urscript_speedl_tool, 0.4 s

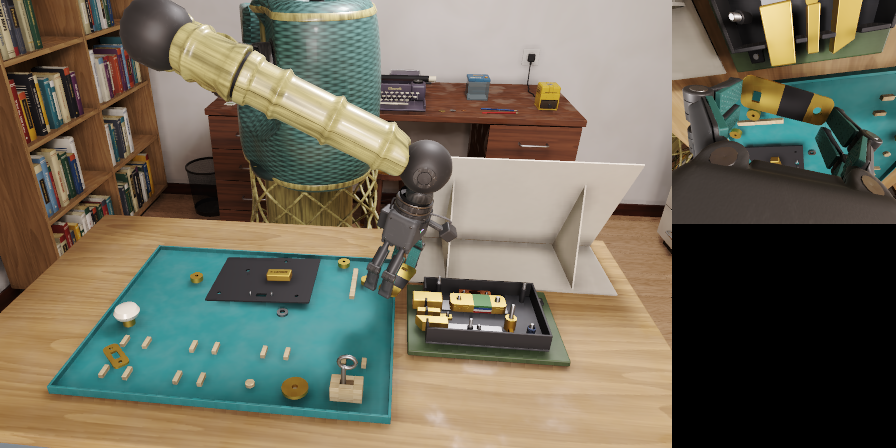R 101 560 839, -19 98 11, -52 -1 -86, 100. Base. Camera 641, 0 48 88, 100 0 0

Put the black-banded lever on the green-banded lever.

speedl(in_tool([0.054, -0.012, -0.025, -0.14, 0.07, -0.72]), a=5)
rq_move(49)
set_base([0.000, 0.000, 0.000])
